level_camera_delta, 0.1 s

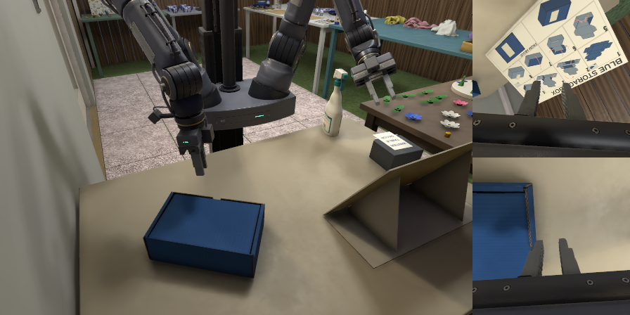R -98 425 596, 9 100 -2, 12 1 99, 21. L 405 315 760, 12 53 -84, 87 -47 -16, 30. Base. Camera 1186, -1 55 83, 100 2 0

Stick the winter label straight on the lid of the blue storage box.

R450495470500508497500 L539514530499510483500 B500500500
